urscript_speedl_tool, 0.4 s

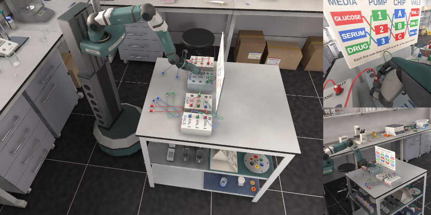R 239 1084 1256, 63 63 45, 57 1 -82, 2, tips 18 35 105, 20 57 107, 7 45 63. Base. Camera 1173, -4 76 65, 100 5 0

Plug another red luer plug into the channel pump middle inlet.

speedl(in_tool([-0.005, -0.008, -0.001, 0.00, 0.00, 0.00]), a=5)
rq_move(255)
set_thumb([0.003, 0.013, -0.005])
set_index([0.001, -0.011, -0.007])
set_middle([0.000, 0.000, 0.000])
set_base([0.000, 0.000, 0.000])
